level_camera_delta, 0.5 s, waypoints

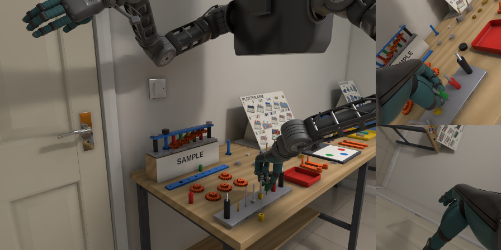R -322 -84 663, -87 44 21, -16 15 -97, 96, tips 15 -12 123, 21 106 124, 4 106 125, -13 107 122. L 256 396 801, -9 100 0, 35 3 -94, 8, tips 15 -35 124, 24 -59 125, 6 -58 124, -10 -41 60. Base. Camera 451, 0 23 97, 100 2 0

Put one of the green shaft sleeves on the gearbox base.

R499500500500500500500 L500516500499500500499t500501500i500499500m500499500r500500500 B500500500
